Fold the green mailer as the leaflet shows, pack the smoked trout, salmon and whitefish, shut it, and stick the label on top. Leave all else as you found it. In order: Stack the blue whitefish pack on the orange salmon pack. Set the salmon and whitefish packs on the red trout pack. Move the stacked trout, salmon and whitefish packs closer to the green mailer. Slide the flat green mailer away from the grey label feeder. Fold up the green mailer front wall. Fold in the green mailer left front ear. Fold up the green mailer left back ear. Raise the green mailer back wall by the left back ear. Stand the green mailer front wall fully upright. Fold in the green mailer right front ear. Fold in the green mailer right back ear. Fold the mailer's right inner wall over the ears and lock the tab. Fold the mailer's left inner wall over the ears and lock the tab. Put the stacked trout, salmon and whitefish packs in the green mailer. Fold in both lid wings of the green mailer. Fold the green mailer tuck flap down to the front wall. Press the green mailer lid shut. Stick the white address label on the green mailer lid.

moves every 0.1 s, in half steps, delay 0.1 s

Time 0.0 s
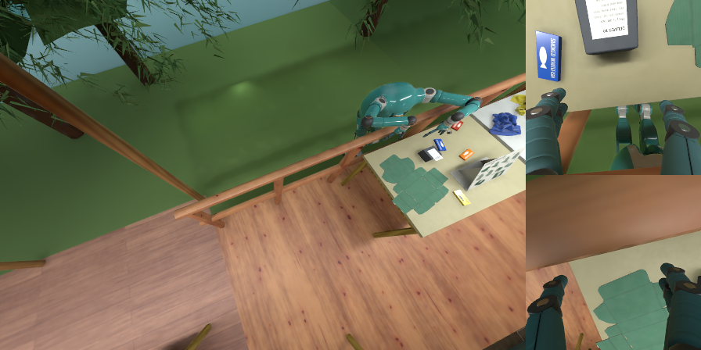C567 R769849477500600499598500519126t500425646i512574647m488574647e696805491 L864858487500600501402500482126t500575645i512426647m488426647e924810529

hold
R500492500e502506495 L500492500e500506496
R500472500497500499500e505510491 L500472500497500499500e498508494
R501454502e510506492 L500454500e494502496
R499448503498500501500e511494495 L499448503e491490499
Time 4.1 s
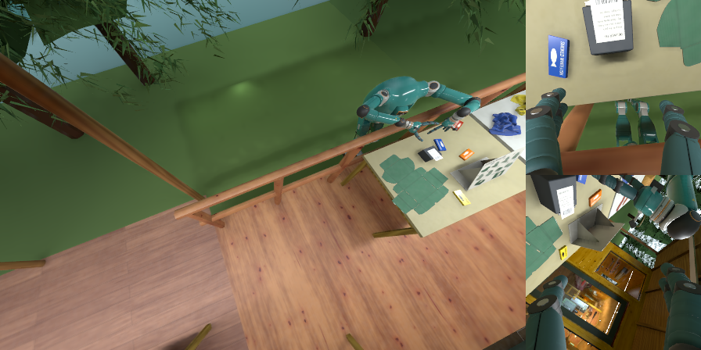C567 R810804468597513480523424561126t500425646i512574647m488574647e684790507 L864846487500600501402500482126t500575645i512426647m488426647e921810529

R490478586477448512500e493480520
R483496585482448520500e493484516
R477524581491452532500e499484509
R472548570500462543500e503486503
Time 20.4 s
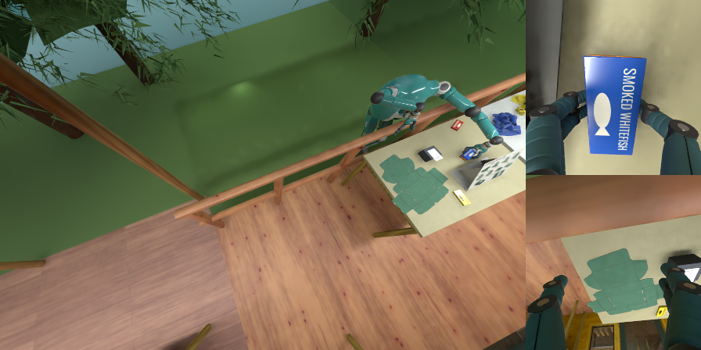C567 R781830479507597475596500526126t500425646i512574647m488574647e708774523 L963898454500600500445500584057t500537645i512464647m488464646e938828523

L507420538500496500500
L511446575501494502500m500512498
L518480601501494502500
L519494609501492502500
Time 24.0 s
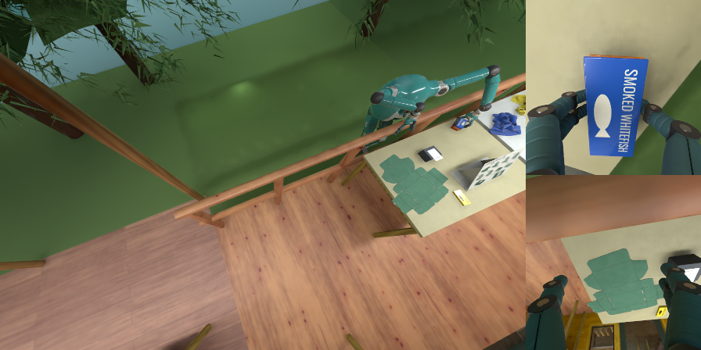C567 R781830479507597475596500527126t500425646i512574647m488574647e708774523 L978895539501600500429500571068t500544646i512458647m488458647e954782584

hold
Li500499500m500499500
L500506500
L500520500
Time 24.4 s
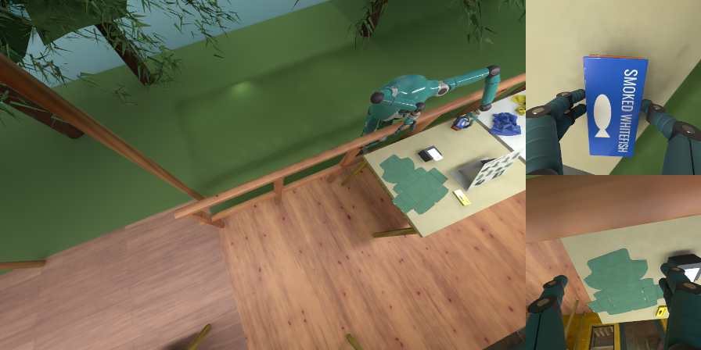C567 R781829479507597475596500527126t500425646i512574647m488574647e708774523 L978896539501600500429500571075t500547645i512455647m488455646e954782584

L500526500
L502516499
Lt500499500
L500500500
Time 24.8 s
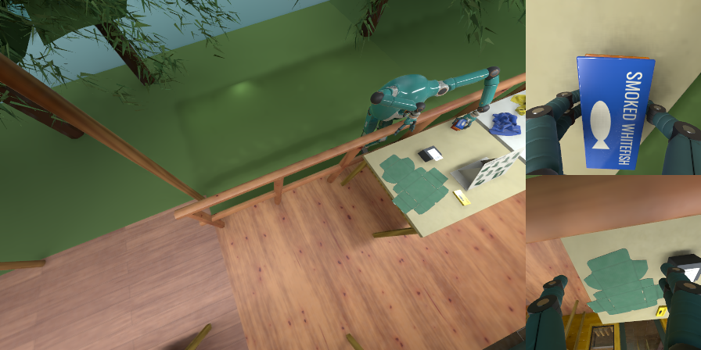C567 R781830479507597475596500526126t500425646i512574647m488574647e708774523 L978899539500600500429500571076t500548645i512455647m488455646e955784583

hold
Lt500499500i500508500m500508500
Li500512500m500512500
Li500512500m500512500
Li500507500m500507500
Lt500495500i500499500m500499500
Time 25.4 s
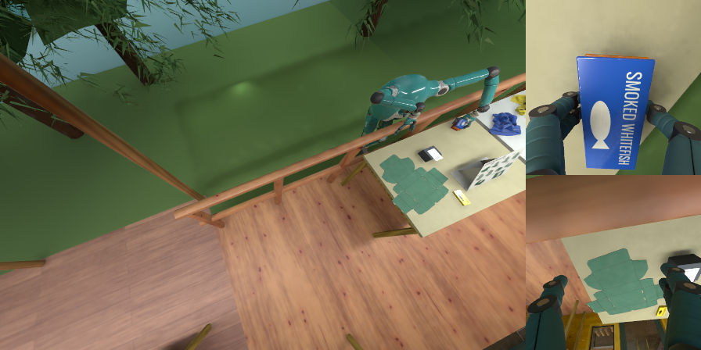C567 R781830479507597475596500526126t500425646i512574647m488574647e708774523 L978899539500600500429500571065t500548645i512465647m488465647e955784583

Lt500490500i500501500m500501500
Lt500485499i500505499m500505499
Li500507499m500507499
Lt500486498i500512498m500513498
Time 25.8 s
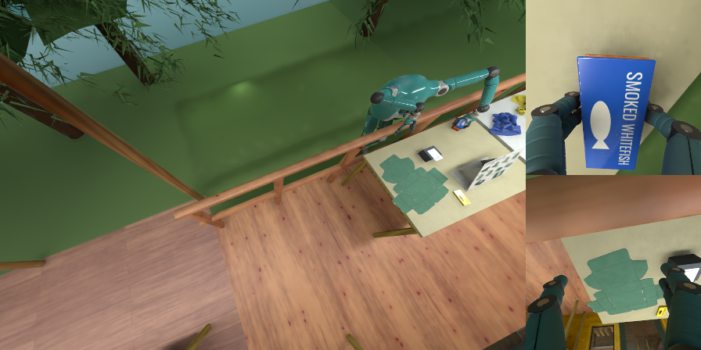C567 R781830479507597475596500527126t500425646i512574647m488574647e708774523 L978899539501600500429500571057t500541645i512466646m488466646e955784583

Lm500514498
L500484500500498500500t500486498i500512498
L500448500501494502500i500511498m500512498
L500420500498486501500e476454525
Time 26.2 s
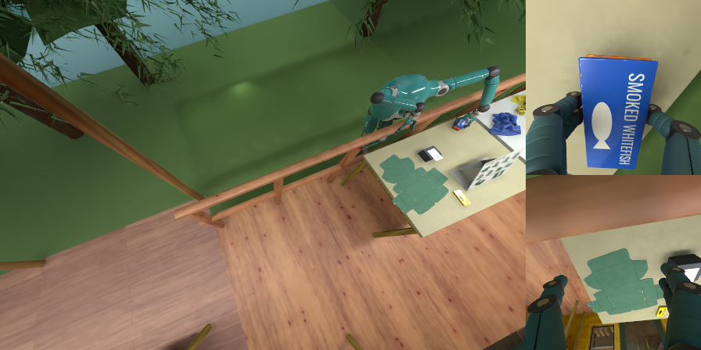C567 R781830479507597475596500527126t500425646i512574647m488574647e708774523 L978895539500600500428500569056t500541645i512467646m488467647e954781584

L498410501500474500500
L498414501500464500500
L500420500501460502500
L500424500501460502500
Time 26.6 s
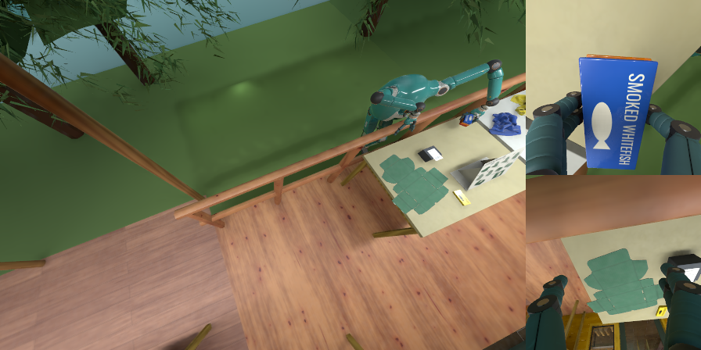C567 R781830479507597475596500527126t500425646i512574647m488574647e708774523 L978877539500600500414500550056t500541645i512467646m488467647e948771589

L500422500500462500500
L500422500500462500500
L500422500500462500500
L500424500500462500500
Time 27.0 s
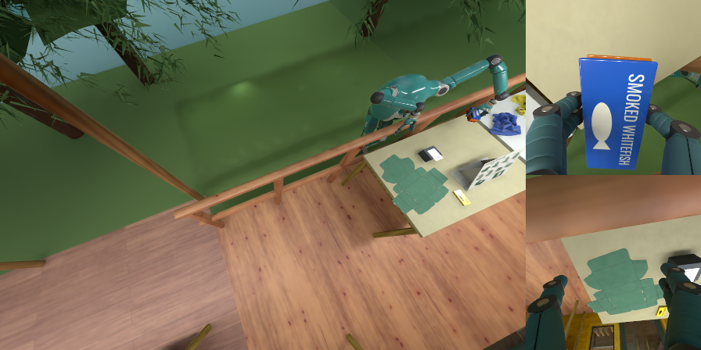C567 R781830479507597475596500526126t500425646i512574647m488574647e708774523 L978860539500600500403500524056t500541645i512467646m488467647e941764593

L500424500500462500500
L500424500501462502500e479484517
L501424502501462502500e489496526
L498424501498462501500e495502530
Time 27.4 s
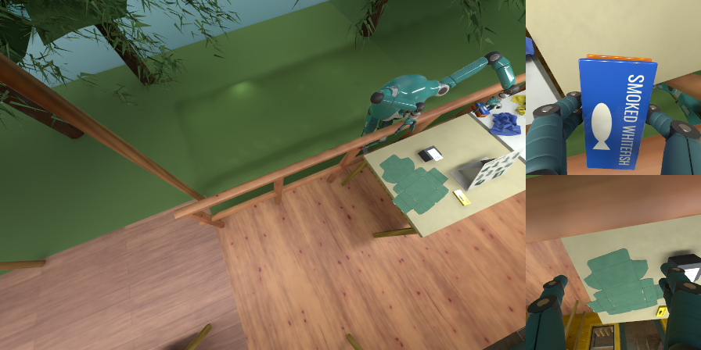C567 R781830479507597475596500526126t500425646i512574647m488574647e708774523 L978844539500600500400500495056t500541645i512467646m488467647e937760596

L496424500500462500500e496504528
L477434492501462502500e499508524
L448452478501464502500e503512523
L421470470500468500500e509516522
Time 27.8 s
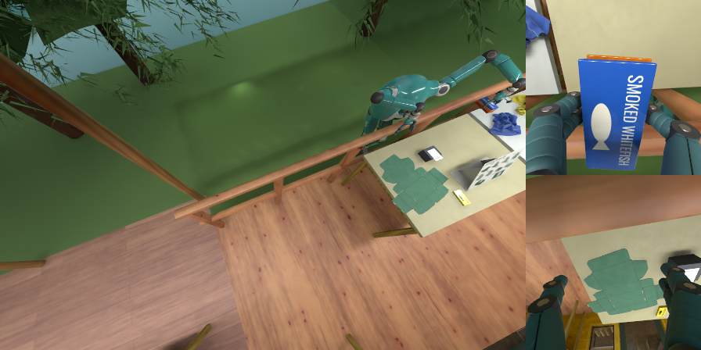C567 R781830479507597475596500527126t500425646i512574647m488574647e708774523 L970830536500600500406500465056t500541645i512467646m488467647e936761602

L403488464500474500500e518524517
L397496460500476500500e520522502
L396500458501476502500e514510486
L396498458501476502500
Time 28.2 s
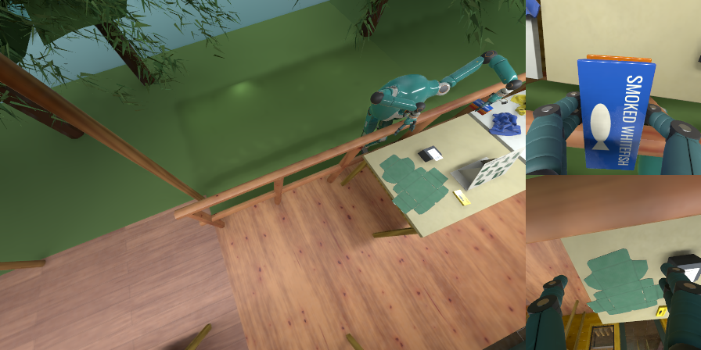C567 R781830479507597475596500526126t500425646i512574647m488574647e708774523 L951829529501600500413501451056t500541645i512467646m488467647e939765603

L395500459501478502500
L395498461499478503500
L395500461499478503500
L397500460499478503500
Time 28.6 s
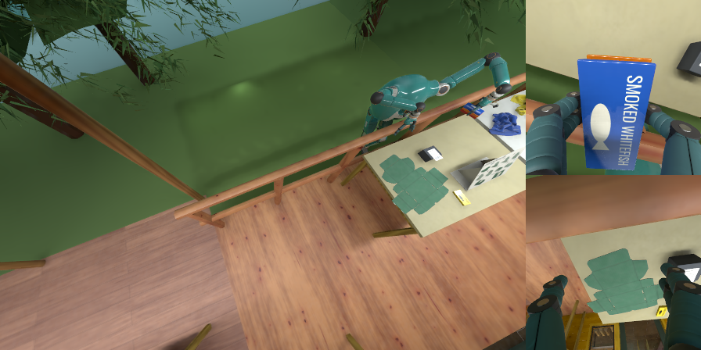C567 R781829479507597475596500526126t500425646i512574647m488574647e708774523 L929829521501600500422501437056t500541645i512467646m488467647e941764594

L399498459499478503500e495486435
L399498459498478501500e483476431
L396498458500478500500e470472428
L395498459499476503500e459470426
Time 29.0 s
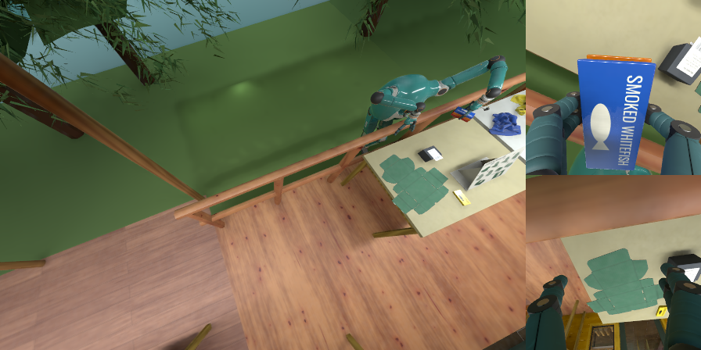C567 R781829479507597475596500526126t500425646i512574647m488574647e708774523 L907829512501600500433501426056t500541645i512467646m488467647e938759579

L394498457499476503500e453472427
L396496458499478503500e449474428
L400500461499480503500e448482426
L409498464499482503500e466498432
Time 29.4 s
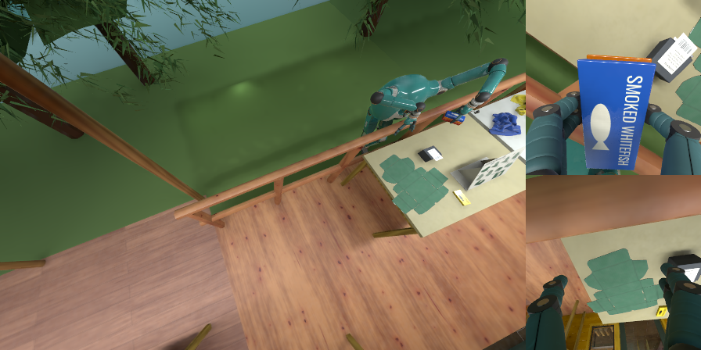C567 R781829479507597475596500526126t500425646i512574647m488574647e708774523 L885829504501600500446501416056t500541645i512467646m488467647e926754564

L446498479499488503500e486508456
L484498492
hold
hold
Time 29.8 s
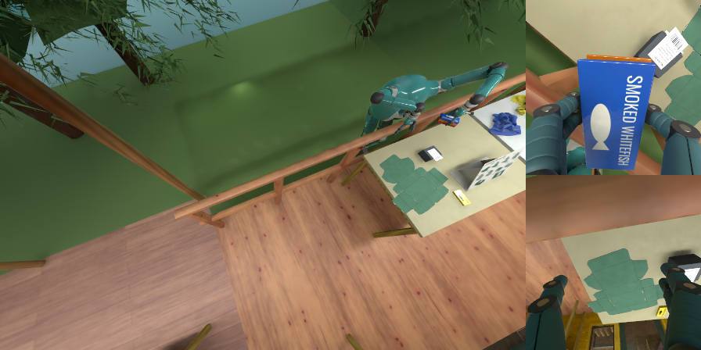C567 R781830479507597475596500527126t500425646i512574647m488574647e708774523 L878829501500600500451500413056t500541645i512467646m488467647e924755558

hold
hold
hold
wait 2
B499499500
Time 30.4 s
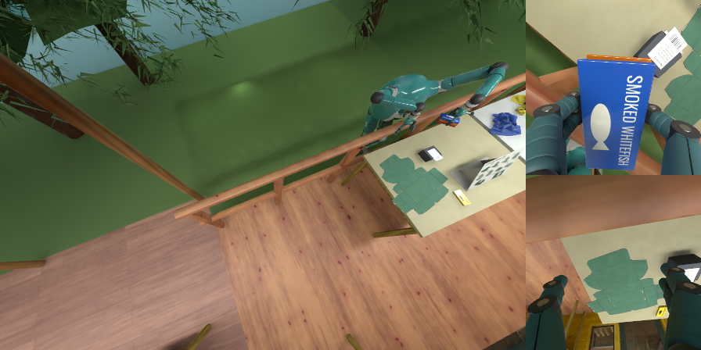C567 R781830479507597475596500527126t500425646i512574647m488574647e708774523 L878829501500600500451500413056t500541645i512467646m488467647e925755558

B498498499
B497498499
B497497499
B496497499
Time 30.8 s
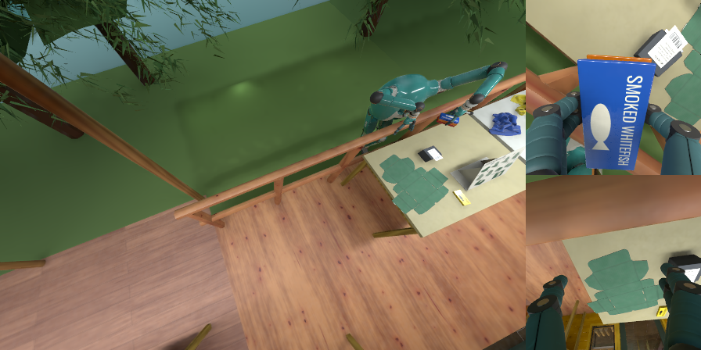C567 R780830480507597475596500526126t500425646i512574647m488574647e707774524 L877829502500600500450500413056t500541645i512467646m488467647e923755559

B495496498
B494495498
B494495498
B494494498
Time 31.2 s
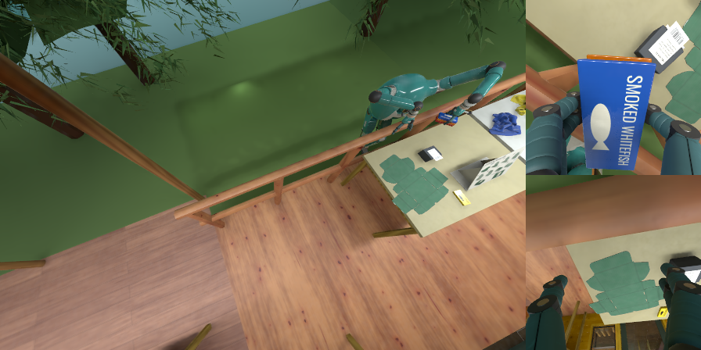C567 R777830483507597475597500526126t500425646i512574647m488574647e704774527 L874829504500600500450500413056t500541645i512467646m488467647e921755560

B493494497
B492494497
B492493497
B492493497
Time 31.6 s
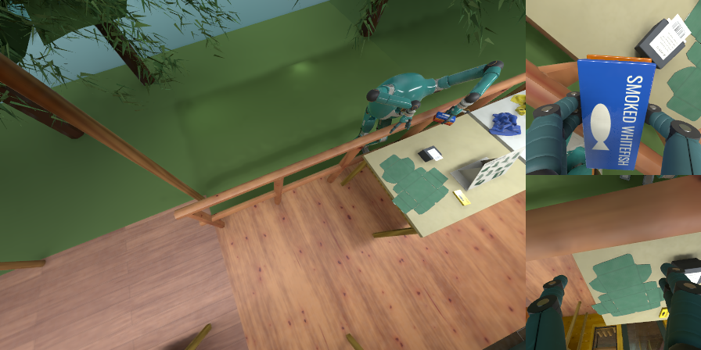C567 R773830486507597475597500525126t500425646i512574647m488574647e700774531 L871829506500600500449500414056t500541645i512467646m488467647e918755562

B492493497
B492493497
B492493497
B492493498
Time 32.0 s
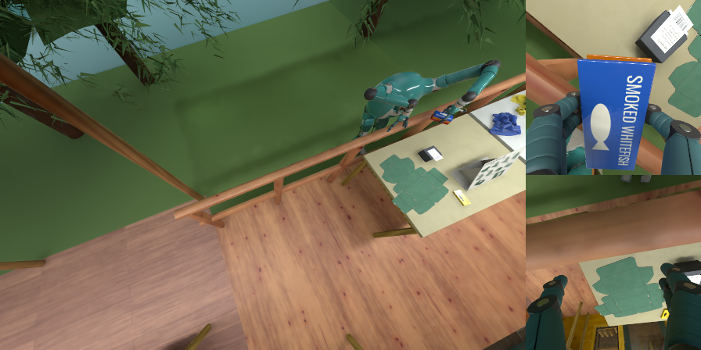C567 R768830490506597475597500524126t500425646i512574647m488574647e697774535 L866829509500600500448500414056t500541645i512467646m488467647e914755565

B492493498
B493494497
B493494497
B493494498
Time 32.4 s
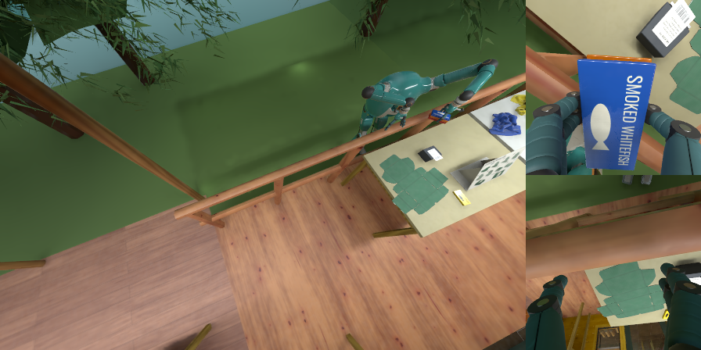C567 R765830493506597475597500523126t500425646i512574647m488574647e693774539 L863829512500600500448500415056t500541645i512467646m488467647e911755567

B494495498
B495496498
B495496498
B496496499
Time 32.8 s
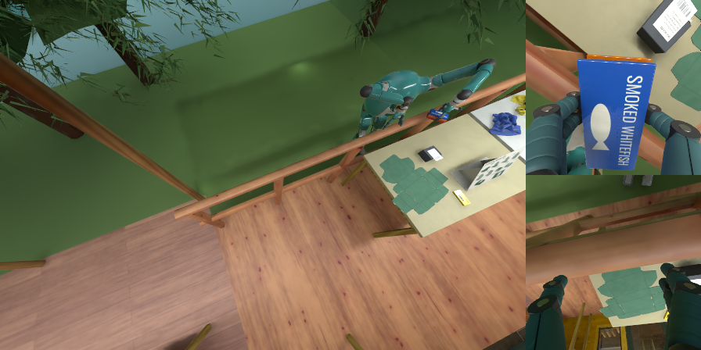C567 R762830495506597475597500523126t500425646i512574647m488574647e691774542 L860829514500600500447500415056t500541645i512467646m488467647e909755569

B497497499
B497498499
hold
hold
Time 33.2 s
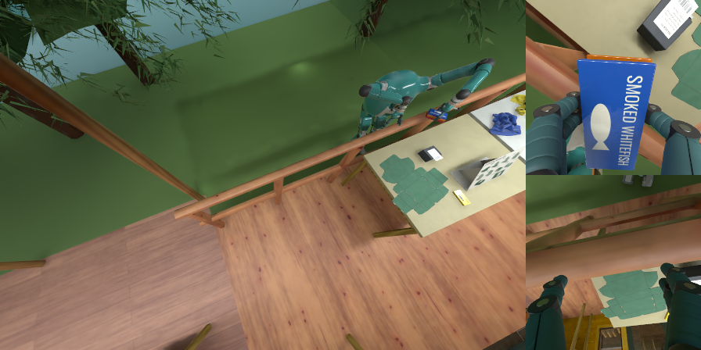C567 R761830496506597475597500523126t500425646i512574647m488574647e690774543 L859829515500600500447500415056t500541645i512467646m488467647e908755570

hold
B499499499
B498498499
B497497499
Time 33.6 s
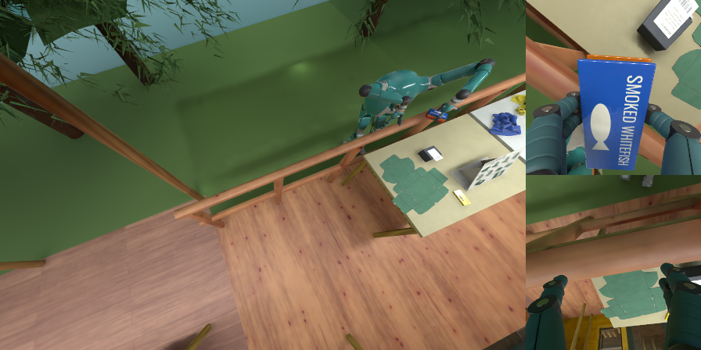C567 R761830497506597475597500522126t500425646i512574647m488574647e689774544 L859829515500600500447500415056t500541645i512467646m488467647e907755570

B497497499
B496496499
B495496498
B494495498
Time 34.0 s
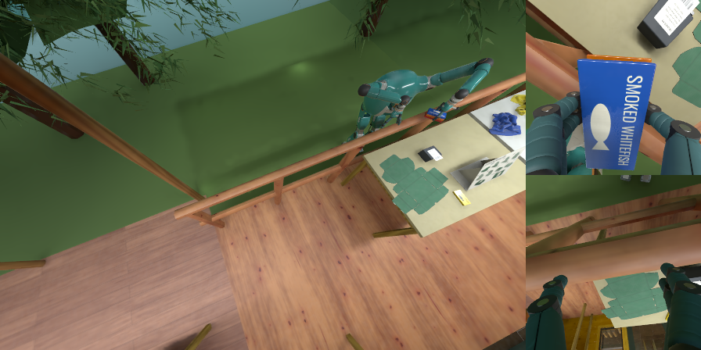C567 R758830499506597475598500522126t500425646i512574647m488574647e687774546 L856829516500600500447500415056t500541645i512467646m488467647e905755571

B494495498
B493494498
B493494497
B493494497
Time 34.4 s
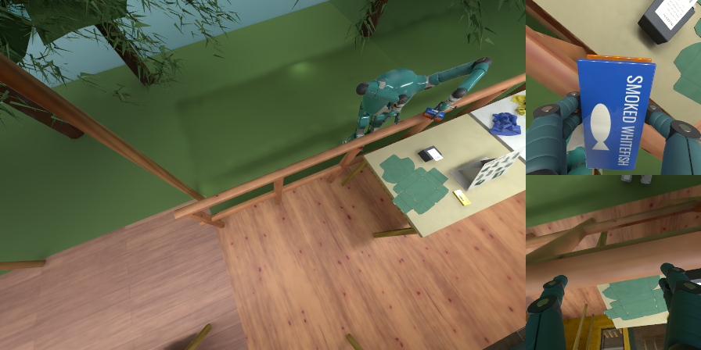C567 R755830502506597475598500521126t500425646i512574647m488574647e684774550 L853829519500600500446500416056t500541645i512467646m488467647e903755573

B492493497
B492493497
B492493497
B492493498
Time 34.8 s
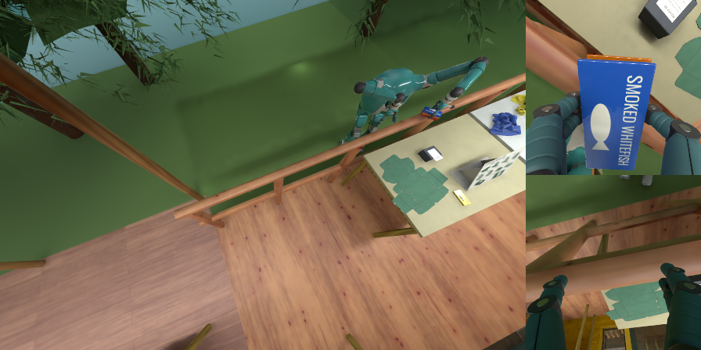C567 R751830505505597475598500520126t500425646i512574647m488574647e681774554 L849829521500600500445500416056t500541645i512467646m488467647e899755575

B492493498
B492493497
B492493497
B492494497
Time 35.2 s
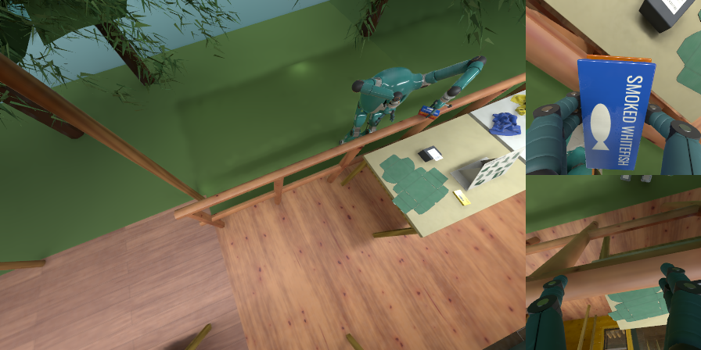C567 R747830509505597475598500520126t500425646i512574647m488574647e677774558 L846829524500600500445500417056t500541645i512467646m488467647e896755578

B493494497
B493494498
B494495498
B495496498
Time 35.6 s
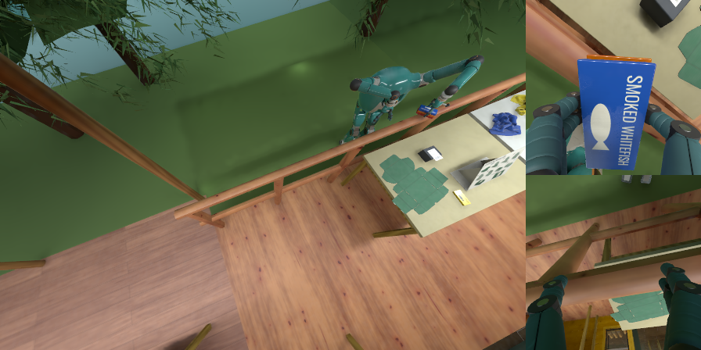C567 R743830513505597475598500519126t500425646i512574647m488574647e674774562 L842829527500600500444500417056t500541645i512467646m488467647e893755580

B495496498
B496496499
B497497499
B497498499
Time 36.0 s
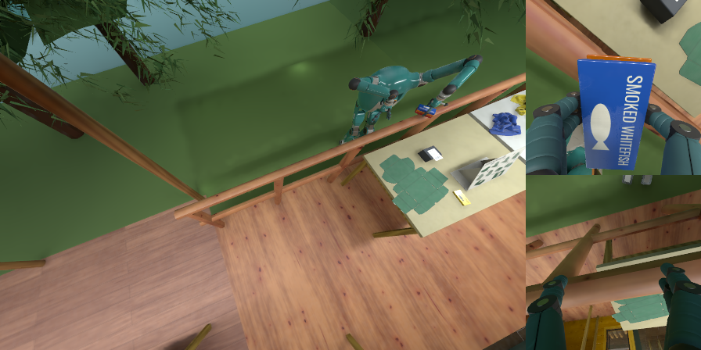C567 R742830514505597475598500518126t500425646i512574647m488574647e672774564 L840829529500600500444500417056t500541645i512467646m488467647e891755581

hold
hold
B500499500
B499499499
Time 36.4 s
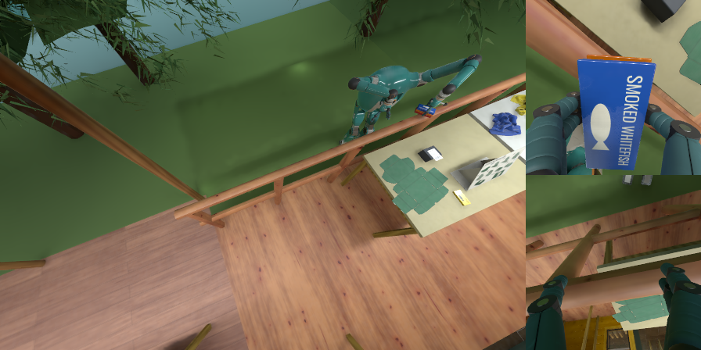C567 R742829515505597475598500518126t500425646i512574647m488574647e672774565 L840829529500600500444500417056t500541645i512467646m488467647e891755582

B498498499
B497498499
B497497499
B496496499
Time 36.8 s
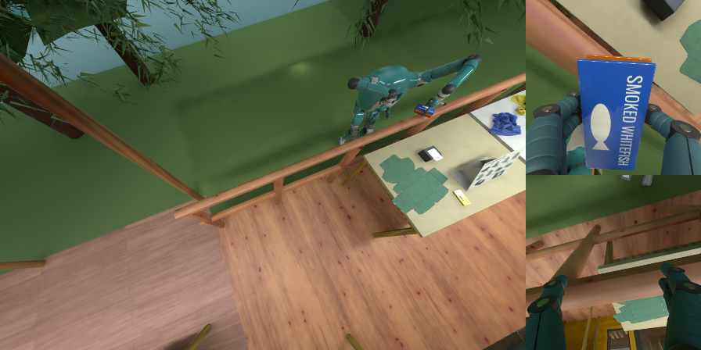C567 R740829516505597475598500518126t500425646i512574647m488574647e671774566 L839829530500600500443500418056t500541645i512467646m488467647e890755582

B495496499
B494495498
B494495497
B494494497
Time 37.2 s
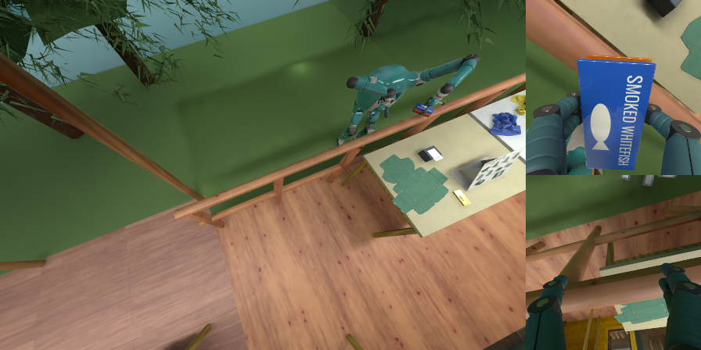C567 R738829519505597475598500518126t500425646i512574647m488574647e668774569 L836829532500600500443500418056t500541645i512467646m488467647e888755584

B493494498
B492494498
B492494497
B492493497
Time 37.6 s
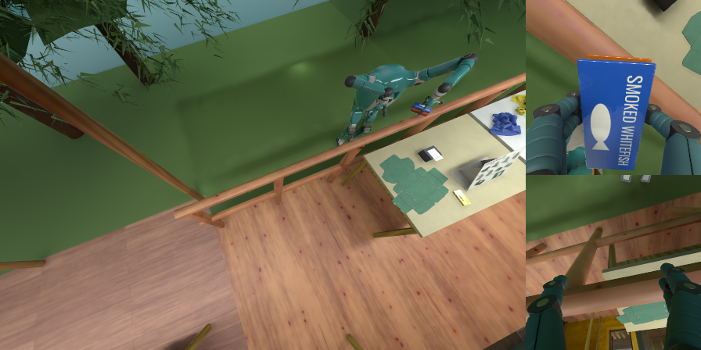C567 R734830522504597475599500517126t500425646i512574647m488574647e665774573 L833829535500600500442500418056t500541645i512467646m488467647e885755587

B492493497
B492493497
B492493497
B492493497
